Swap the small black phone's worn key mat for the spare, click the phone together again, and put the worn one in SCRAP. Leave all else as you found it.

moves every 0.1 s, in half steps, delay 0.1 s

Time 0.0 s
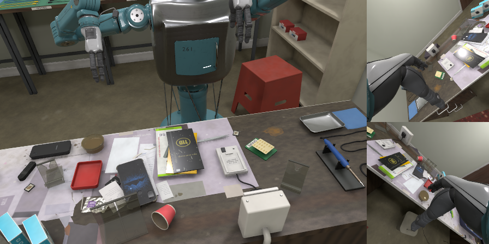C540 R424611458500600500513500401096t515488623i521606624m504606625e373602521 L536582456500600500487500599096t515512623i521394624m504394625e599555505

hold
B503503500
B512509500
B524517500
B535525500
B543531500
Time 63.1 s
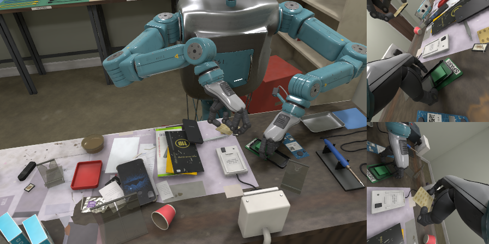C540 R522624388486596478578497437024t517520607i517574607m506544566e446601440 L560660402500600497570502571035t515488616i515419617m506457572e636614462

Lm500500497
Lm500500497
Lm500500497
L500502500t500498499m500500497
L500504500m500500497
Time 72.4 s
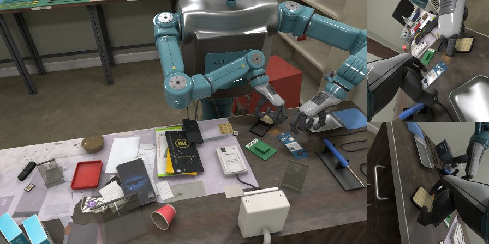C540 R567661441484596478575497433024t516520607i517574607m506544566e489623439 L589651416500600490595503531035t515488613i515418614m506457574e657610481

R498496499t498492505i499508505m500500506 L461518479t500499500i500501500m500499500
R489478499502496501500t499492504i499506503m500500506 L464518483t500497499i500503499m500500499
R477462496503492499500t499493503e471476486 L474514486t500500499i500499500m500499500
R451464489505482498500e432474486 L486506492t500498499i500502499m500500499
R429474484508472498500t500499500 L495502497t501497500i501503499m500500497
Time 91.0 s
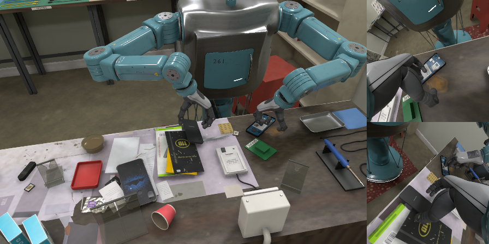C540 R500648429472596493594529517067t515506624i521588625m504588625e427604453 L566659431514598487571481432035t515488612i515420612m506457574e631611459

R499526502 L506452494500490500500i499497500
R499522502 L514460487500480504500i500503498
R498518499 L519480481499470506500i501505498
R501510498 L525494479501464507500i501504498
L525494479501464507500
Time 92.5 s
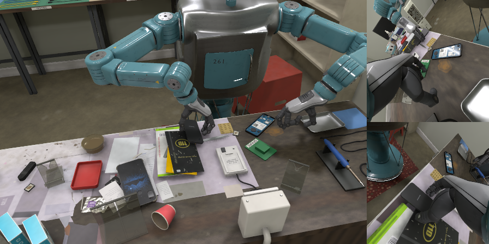C540 R500656429471595493594530517064t515507624i521586626m504587625e427606454 L581648418505600494600495503035t515488612i515418613m506457574e649609472

L518496485500476504500
Ri501501499 L512498491498482504500
L506498494
hold
Ri500501500
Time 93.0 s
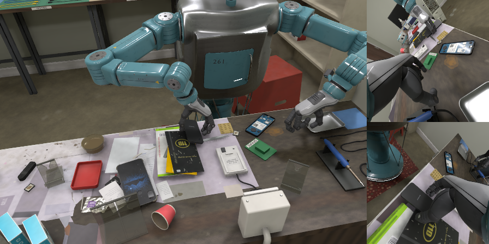C540 R500656429471595493594530517064t515507624i521586625m504587625e427607454 L586647414501600495597500525035t515488612i515418613m506457574e652609475

hold
Rt500504500i500496500m500497500
R500502500t500506500i500494500m500495500
R500504500m500495500
Rt500505500i500494500m500495500
R500502500t500504500i500495500m500495500
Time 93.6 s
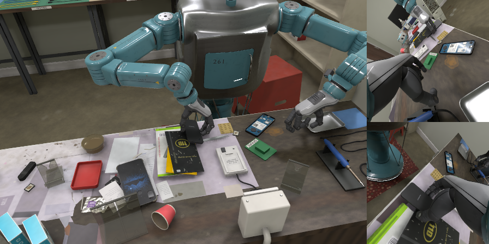C540 R500656429471595493594530517054t515512624i521581625m504582625e427607454 L586647414501600495597500525035t515488612i515418613m506457574e652609475

Rt500499500i499500500m500495500
Rt500499500m499500500
Rt501507500i500496500m500499500
Rt501516498i500492499m500498499
Rt501521498i500488499m501494499
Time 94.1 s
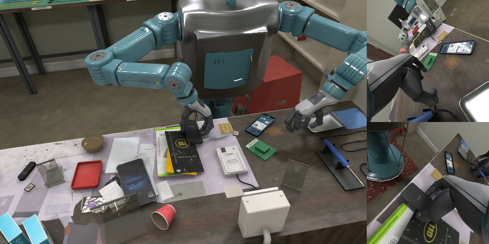C540 R500656429471595493594530517052t515513624i521579625m504580625e427607454 L586647414501600495597500525035t515488612i515418613m506457574e652609475

hold
Rt501519497i500487498m500492498
hold
hold
R500488500m500493499
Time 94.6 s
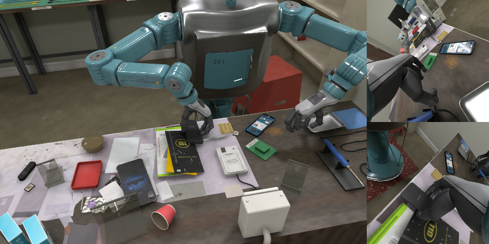C540 R500656429471595493594530517049t515514624i522578625m504579625e427607454 L586647414501600495597500525035t515488612i515418613m506457574e652609475

R500470500
R500462500
R500464500
R500476500
hold
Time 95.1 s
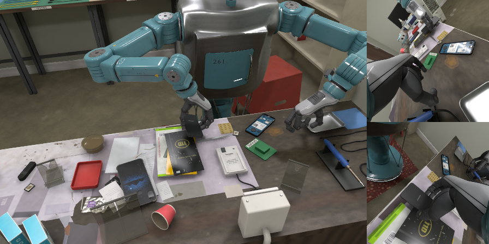C540 R500650429471595493594530517049t515514624i522578625m504579625e427604453 L586647414501600495597500525035t515488612i515418613m506457574e652609475

hold
hold
R515500501501508498500
R532500504500514496500
R547500505498520492500e517498486
R557500508497526489500e520498484
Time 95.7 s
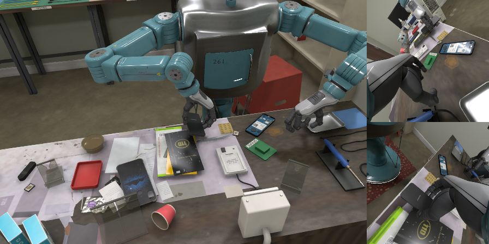C540 R503649429472596494595529512049t515514624i522578625m504579625e428604452 L585647414501600495597500525035t515488612i515418613m506457574e652609475

R561500508497528489500
R561500508497528489500
R561500508500528488500 L500500500
R560500510498528487500
R561500508497528489500
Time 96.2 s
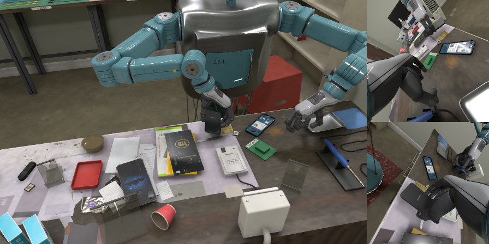C540 R519649431480598498597520487049t515514624i522578625m504579625e435605447 L585647414501600495597500525035t515488612i515418613m506457574e652609475

R561500508497526489500
R561500508497526489500
R559502509498528487500
R560502510500528488500e547508480
R561500508499528490500
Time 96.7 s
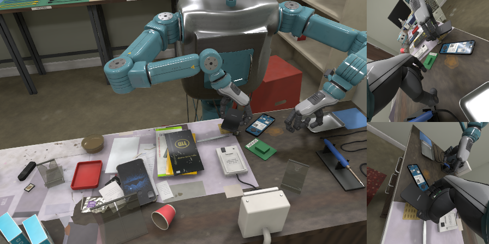C540 R536649434490599499592509463049t515514624i522578625m504579625e446608441 L586647414501600495597500525035t515488612i515418613m506457574e652609475

R561498508497528489500
R560500510497528489500
R560500510497528489500
R557500508497526489500
R546500507499520490500
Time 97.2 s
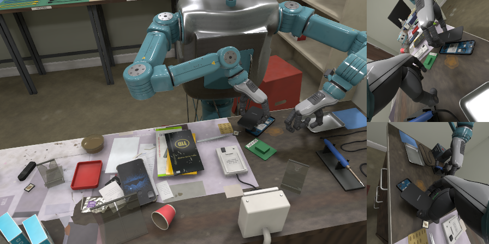C540 R552649436499600499580500440049t515514624i522578625m504579625e462611436 L585647414501600495597500525035t515488612i515418613m506457574e652609475

R533500507499516493500
R517500502
hold
R500500500
hold
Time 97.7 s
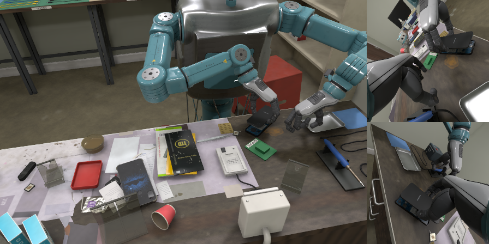C540 R560649437503600498572496431049t515514624i522578625m504579625e470614436 L585647414501600495597500525035t515488612i515418613m506457574e652609475

R500502500
R498514499503500499500
R497528501506500501500
R497530501506500501500
R497526501e495508502
R498520499
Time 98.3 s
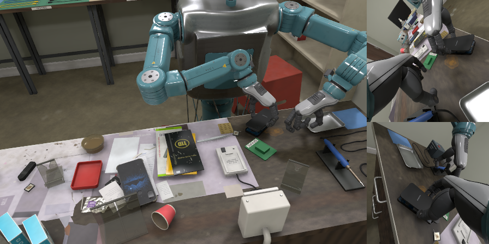C540 R560654437503600501573499431049t515514624i522578625m504579625e469616436 L585647414501600495597500525035t515488612i515418613m506457574e652609475

R500514500
hold
hold
R500500500502500501500
hold
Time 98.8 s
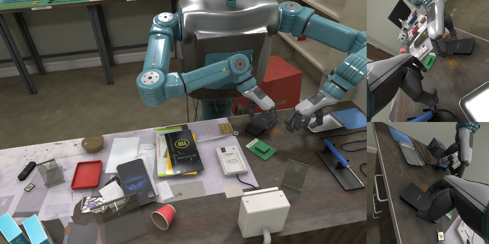C540 R560657437503600501572499431049t515514624i522578625m504579625e469617436 L586647414501600495597500525035t515488612i515418613m506457574e652609475

hold
Rt502515498i499491499m500495499
Rt501505500i500497500m500498500
Rt500499500i500501500m500501500
Rt499499500i500501500
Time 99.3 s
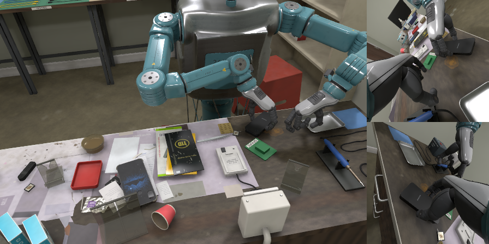C540 R560657437503600502572499431051t516513625i521579625m504579625e469617436 L586647414501600495597500525035t515488612i515418613m506457574e652609475

Rt499498500i500502500m500502500
Rt500498500i500502500m500503500
Rt500495500i500506500m500506500
Rt500493500i500508500m500508500
Rm500506500
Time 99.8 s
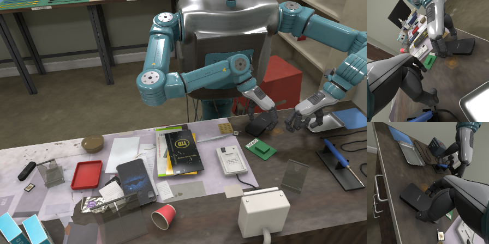C540 R560657437503600502572499431060t515509625i522584625m504584625e469617436 L585647414501600495597500525035t515488612i515418613m506457574e652609475

hold
hold
R500498500
R500494500
R496482503
R494470506503500504500
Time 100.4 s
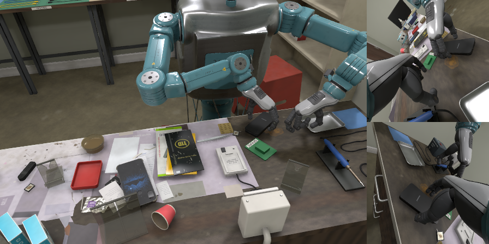C540 R560656437503600502572499431069t515505625i522589625m504589625e469617436 L585647414501600495597500525035t515488612i515418613m506457574e652609475

R485474510506500510500
R478486515512500516500
R473496520514500517500
R476498519512500516500
R481500515508500514500
